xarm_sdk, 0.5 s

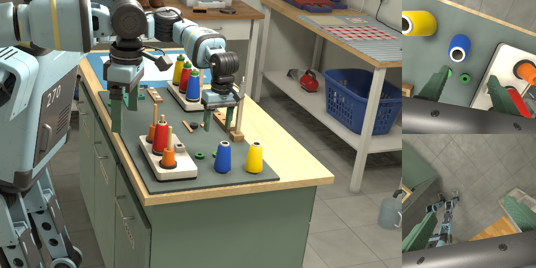R 400 -407 432, 0 0 -100, 0 -100 0, 110. L 533 189 168, -1 0 -100, -83 -56 1, 64. Base. Camera 714 -1513 936, -12 90 -42, 98 17 8
right.set_servo_cartesian([400.4, -407.5, 431.8, 179.9, 0.0, 0.1])
right.set_gripper_position(850)
left.set_servo_cartesian([532.8, 188.6, 168.1, 179.5, 0.6, -56.0])
left.set_gripper_position(492)
base.move(0.0, 0.0, 0.0)

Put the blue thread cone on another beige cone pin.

right.set_servo_cartesian([400.3, -407.5, 431.8, 179.9, 0.1, 0.1])
left.set_servo_cartesian([562.1, 189.5, 149.3, 179.9, 0.4, -56.0])
base.move(-0.2, 0.1, 0.0)
